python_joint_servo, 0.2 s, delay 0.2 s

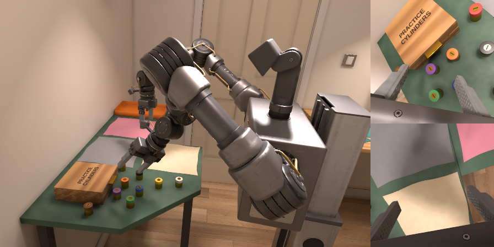R joints 126 29 -128 90 -72 31 145, 569 -304 151, 0 0 -100, 0 -100 0, 110. L joints 132 -7 -122 122 -62 -11 -17, 507 42 126, 61 5 -79, -61 -61 -51, 76. Torso joints 597. Base. Camera 204 772 642, 15 -90 -40, -98 -19 7
right.servo_j([2.206, 0.509, -2.236, 1.562, -1.256, 0.548, 2.526])
right.gripper.move(0.110)
left.servo_j([2.313, -0.129, -2.130, 2.137, -1.079, -0.194, -0.294])
left.gripper.move(0.076)
torso.move(0.597)
base.move(0.000, 0.000, 0.000)

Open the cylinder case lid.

right.servo_j([2.205, 0.511, -2.236, 1.565, -1.255, 0.545, 2.527])
left.servo_j([2.228, -0.217, -2.138, 2.122, -1.225, -0.344, 0.132])
left.gripper.move(0.073)
torso.move(0.599)
